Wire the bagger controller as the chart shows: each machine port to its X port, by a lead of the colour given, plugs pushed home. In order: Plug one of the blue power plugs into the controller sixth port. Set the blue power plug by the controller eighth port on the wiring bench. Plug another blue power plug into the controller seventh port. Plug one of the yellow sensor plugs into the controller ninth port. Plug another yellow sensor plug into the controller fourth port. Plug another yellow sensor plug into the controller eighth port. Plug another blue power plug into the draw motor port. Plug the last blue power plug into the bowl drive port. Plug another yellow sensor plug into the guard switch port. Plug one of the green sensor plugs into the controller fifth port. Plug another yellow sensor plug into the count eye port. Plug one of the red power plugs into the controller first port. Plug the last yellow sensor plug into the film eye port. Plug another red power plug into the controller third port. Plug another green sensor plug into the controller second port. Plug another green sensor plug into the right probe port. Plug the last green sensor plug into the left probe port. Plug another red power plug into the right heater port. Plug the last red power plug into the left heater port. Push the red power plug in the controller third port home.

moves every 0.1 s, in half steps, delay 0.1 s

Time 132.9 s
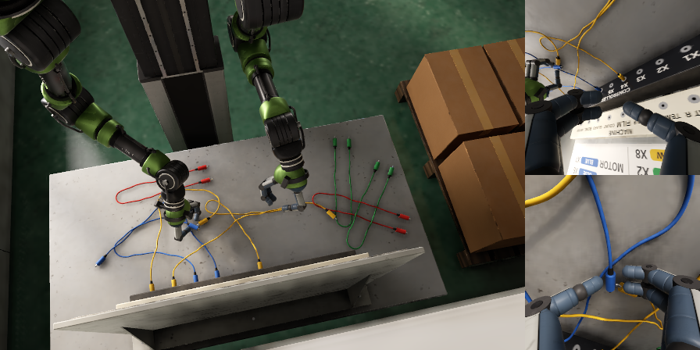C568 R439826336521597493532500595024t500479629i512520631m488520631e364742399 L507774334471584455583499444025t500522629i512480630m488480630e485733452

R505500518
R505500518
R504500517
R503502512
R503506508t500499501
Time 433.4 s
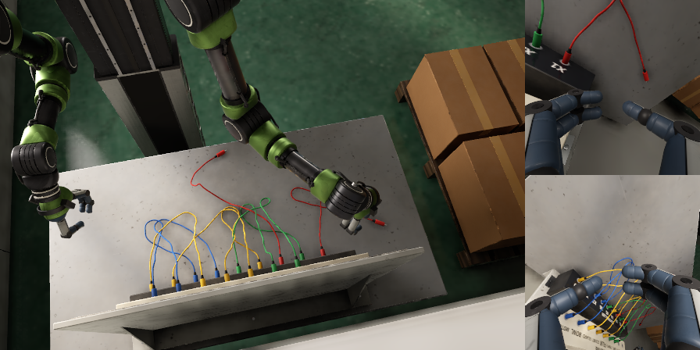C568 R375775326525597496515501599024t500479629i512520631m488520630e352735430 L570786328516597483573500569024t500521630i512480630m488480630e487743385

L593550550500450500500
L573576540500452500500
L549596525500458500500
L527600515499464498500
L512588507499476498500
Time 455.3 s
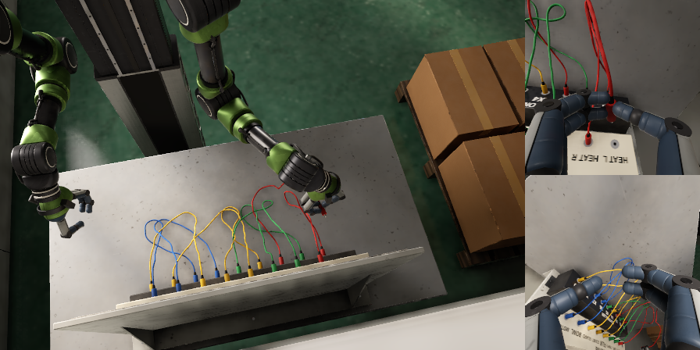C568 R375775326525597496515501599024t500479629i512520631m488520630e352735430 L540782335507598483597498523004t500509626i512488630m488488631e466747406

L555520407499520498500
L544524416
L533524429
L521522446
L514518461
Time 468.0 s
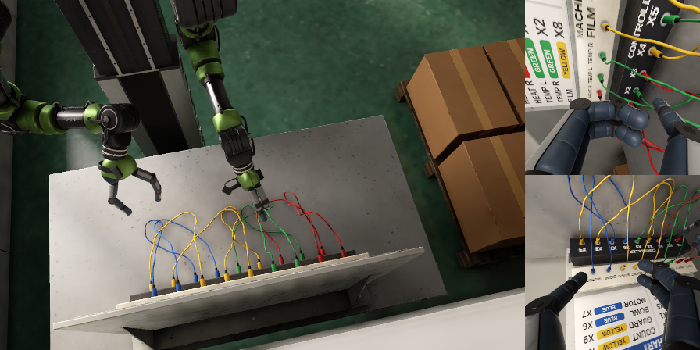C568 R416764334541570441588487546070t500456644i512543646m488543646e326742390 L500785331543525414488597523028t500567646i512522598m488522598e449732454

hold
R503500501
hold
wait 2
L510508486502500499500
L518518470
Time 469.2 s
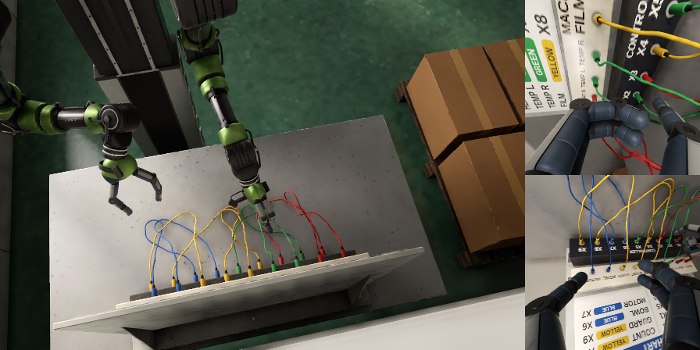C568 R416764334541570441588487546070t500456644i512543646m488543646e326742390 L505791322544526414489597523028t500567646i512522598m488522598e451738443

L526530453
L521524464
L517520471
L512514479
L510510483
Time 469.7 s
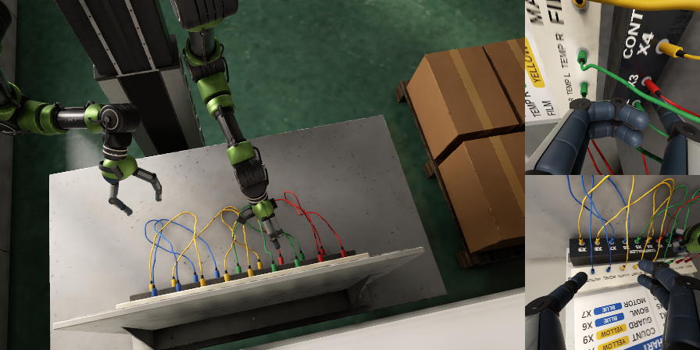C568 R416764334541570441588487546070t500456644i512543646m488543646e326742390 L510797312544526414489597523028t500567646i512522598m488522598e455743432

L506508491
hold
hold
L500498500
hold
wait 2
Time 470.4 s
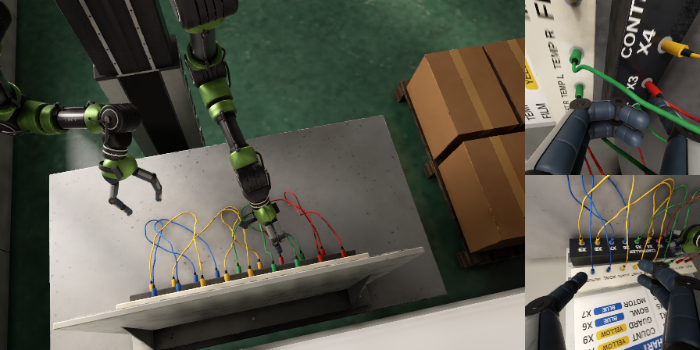C568 R416764334541570441588487546070t500456644i512543646m488543646e326742390 L511799310544526414489597523028t500567646i512522598m488522598e456744430

hold
hold
L499500503
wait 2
L499500498
L499500496
L500500490
L502500489
L501500487
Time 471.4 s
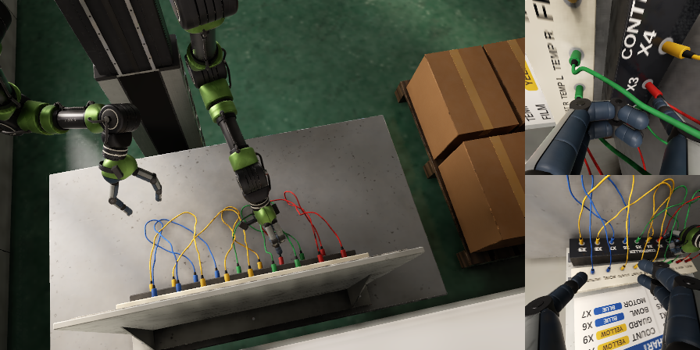C568 R416764334541570441588487546070t500456644i512543646m488543646e326742390 L511799309544526414489597523028t500567646i512522598m488522598e456744429

L502500489
L501498487
L503498486
L503500486t500502499
L504498485
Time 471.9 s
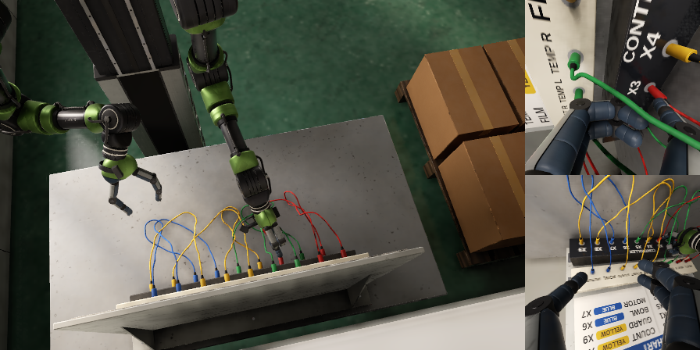C568 R416764334541570441588487546070t500456644i512543646m488543646e326742390 L512799306544527414488596524029t500568645i512522598m488522598e457744427

L504500485t500499500
Lt500495502
L500500500499500498500t500491503
L501500502497500499500t500488504
Lt500486504
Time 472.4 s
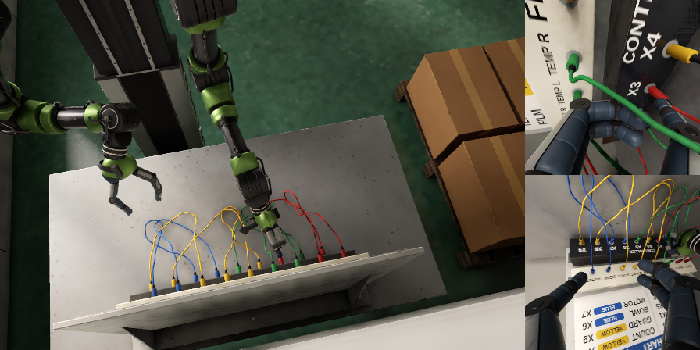C568 R416764334541570441588487546070t500456644i512543646m488543646e326742390 L512799306543528414488596526030t500568645i512522598m488522598e458745426

Lt500487504
Lt500490503
Lt500495501
Lt500500499
Lt500505497
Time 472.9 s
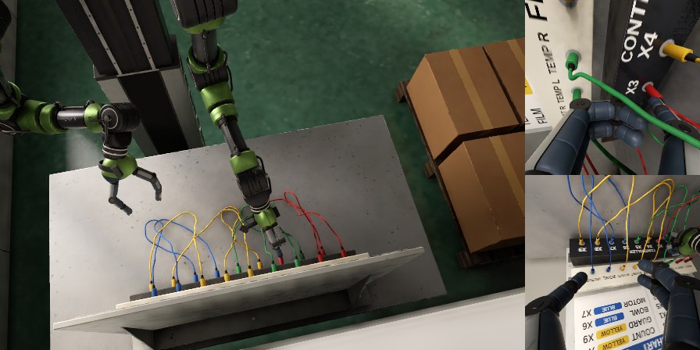C568 R416764334541570441588487546070t500456644i512543646m488543646e326742390 L511799307543529414488596526023t500562647i512522598m488522598e458745427

Lt500508496
Lt500509496
hold
L500500500t500504500
Lt500500503
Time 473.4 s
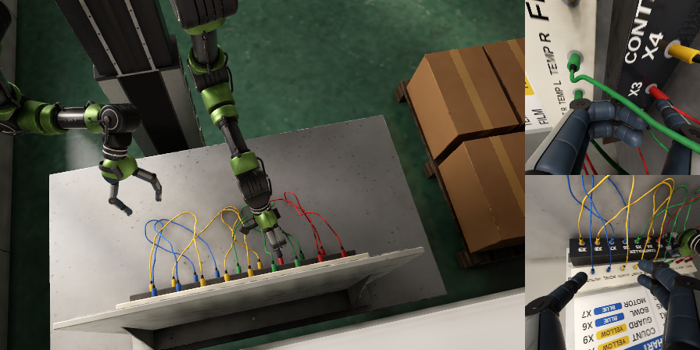C568 R416764334541570441588487546070t500456644i512543646m488543646e326742390 L512799305543527414488596524032t500571643i512522598m488522598e458745426

Lt500496504
L500498500t500493505
L502496496t500490504
L503492493t500489502
L503490491496500498500t500494499
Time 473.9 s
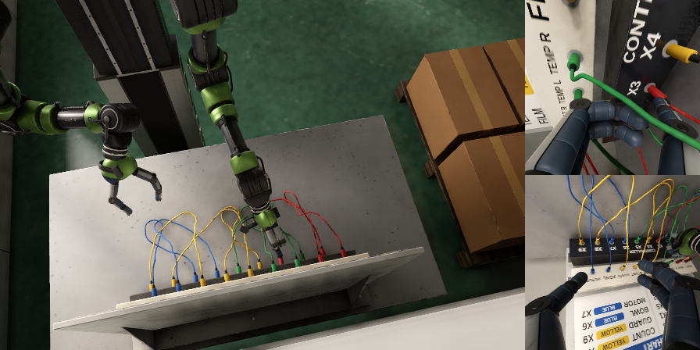C568 R416764334541570441588487546070t500456644i512543646m488543646e326742390 L512799306543528414488596525029t500568648i512522598m488522598e458745426

L502488489t500501496
L504488488t500503495
L503490491t500501496
L502490492t500498499
Lt500494504
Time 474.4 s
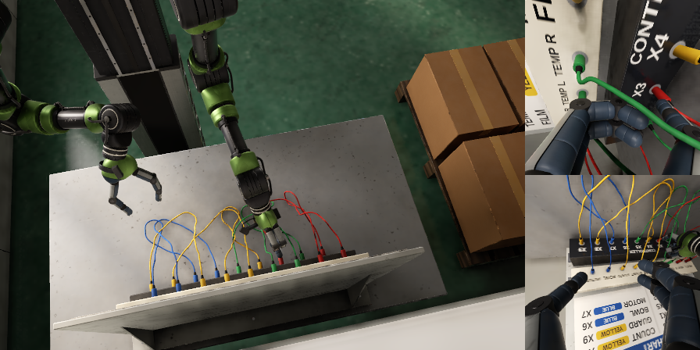C568 R416764334541570441588487546070t500456644i512543646m488543646e326742390 L512797305543527414488596524031t500570641i512522598m488522598e458745426

Lt500494506
Lt500498504
Lt500501501
Lt500502499
hold
L499498506
L496496512
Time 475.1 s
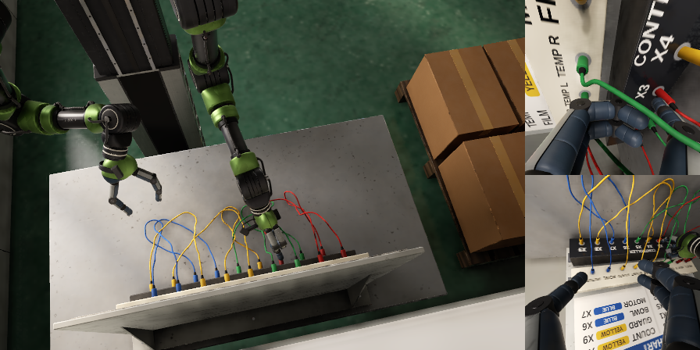C568 R416764334541570441588487546070t500456644i512543646m488543646e326742390 L512796304544526414489597523028t500566646i512522598m488522598e458745426

L495494521
L492492530
L487488541498502501500
L481482550
L473474560
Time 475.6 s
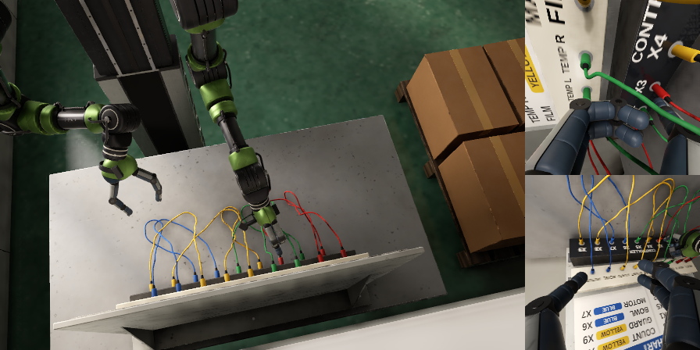C568 R416764334541570441588487546070t500456644i512543646m488543646e326742390 L511795308543526414489597523028t500567646i512522598m488522598e456744430

L467464571500500500500
L461458578
L461458578
L465462570
L472468558
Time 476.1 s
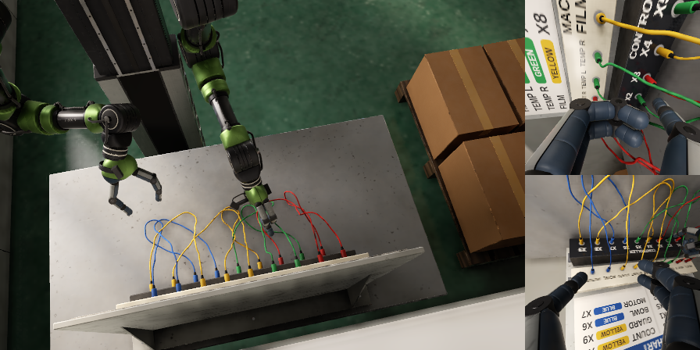C568 R416764334541570441588487546070t500456644i512543646m488543646e326742390 L504789323543526414488596524028t500567646i512522598m488522598e450738444

L479474544
hold
hold
hold
L498500501
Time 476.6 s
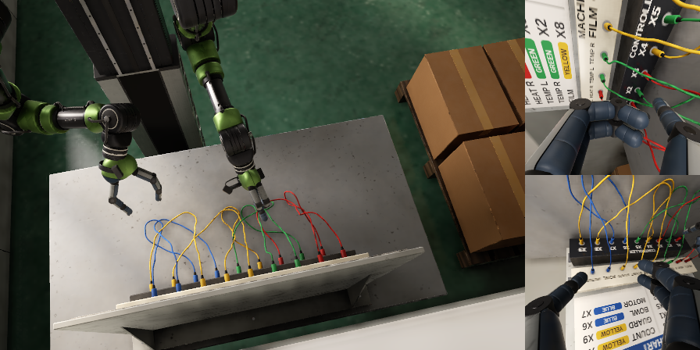C568 R416764334541570441588487546070t500456644i512543646m488543646e326742390 L500784331543526413488597523028t500567646i512522598m488522598e448732453

hold
hold
L499482503500498500500t500495500i500494509m500494509
L499464506500494500500t500478498i500456541m500457541
L497456509500488500500i500446544m500446544
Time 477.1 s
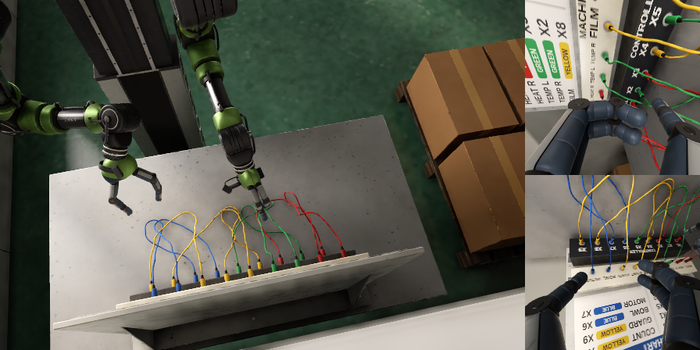C568 R416764334541570441588487546070t500456644i512543646m488543646e326742390 L500782331543526414488597523027t500563646i512519604m488519604e448732454

L496458512500482500500i500452530m500452530
L495460513500478500500t500495500i500469510m500468510
L496460515500474500500i500482503m500482503
L494458516500470500500i500489502
L495454518499468498500m500495501
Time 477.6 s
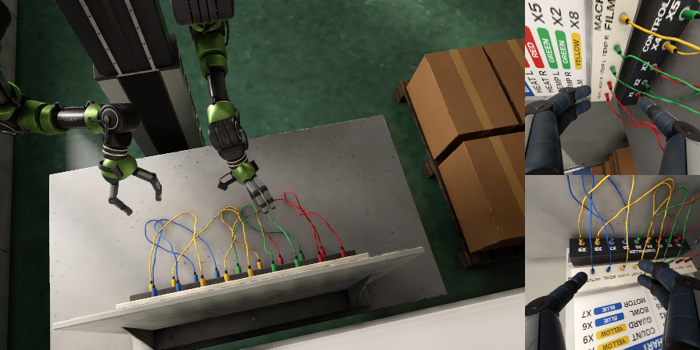C568 R416764334541570441588487546070t500456644i512543646m488543646e326742390 L499774334555527421485596522067t500545644i512461644m488460645e456731458

L493452522499468498500
L494452523499470498500
L495464518
L498480511500488500500
hold
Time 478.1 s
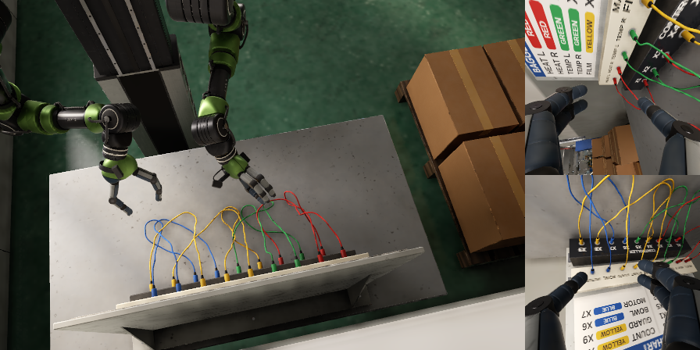C568 R417764334541570441588487546070t500456644i512543646m488543646e326742390 L498765338569526432481597518070t500544645i512457645m488457645e471731459

hold
hold
hold
hold
hold
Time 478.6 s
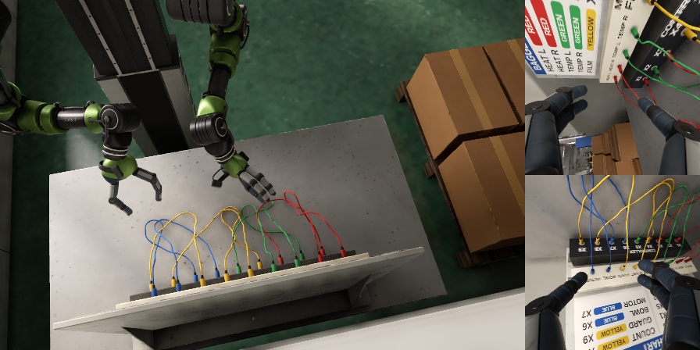C568 R416764334541570441588487546070t500456644i512543646m488543646e326742390 L498765339570526434481597518070t500544645i512457645m488457645e472731458

hold
hold
hold
hold
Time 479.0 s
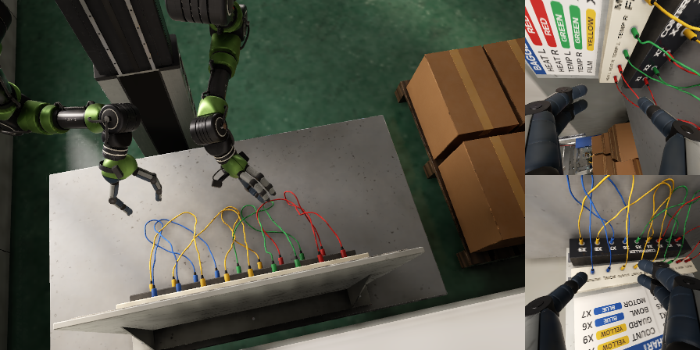C568 R416764334541570441588487546070t500456644i512543646m488543646e326742390 L498765339570526434481597518070t500544645i512457645m488457645e472731458

L500498500
done
